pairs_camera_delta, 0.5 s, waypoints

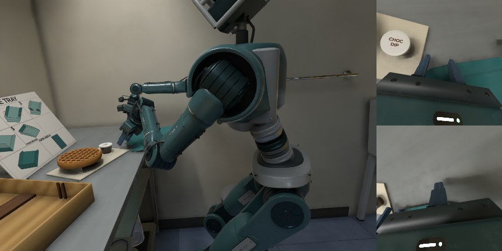R -326 8 1225, -26 96 10, 17 -5 98, 0. L -292 67 1028, -55 71 44, 36 -27 89, 45. Base. Camera 1147, -6 -96 -26

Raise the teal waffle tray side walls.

R: position x=-12 y=-1 z=+3 rotation rx=+0.5 ry=-1.0 rz=-0.4 grip=+1 | L: position x=-16 y=-1 z=+5 rotation rx=+0.2 ry=-0.2 rz=+0.2 | base forward=+0 left=+0 turn_left=+0.0
